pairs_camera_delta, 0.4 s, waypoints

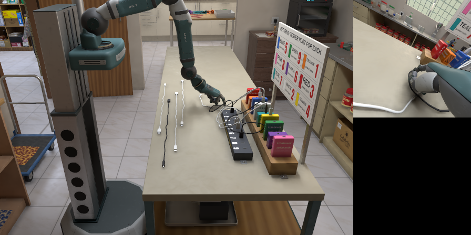R 185 -62 1515, 7 75 65, 98 8 -20, 0, tips 33 78 95, 29 110 121, 5 40 64. Base. Camera 639, -1 -89 -45

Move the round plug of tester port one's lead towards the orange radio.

position x=-7 y=-24 z=+45 rotation rx=-0.2 ry=-5.1 rz=-2.5 thumb thumb_x=+0 thumb_y=+0 thumb_z=+0 index index_x=+0 index_y=+0 index_z=+0 middle middle_x=+0 middle_y=+0 middle_z=+0 | base forward=+0 left=+0 turn_left=+0.0
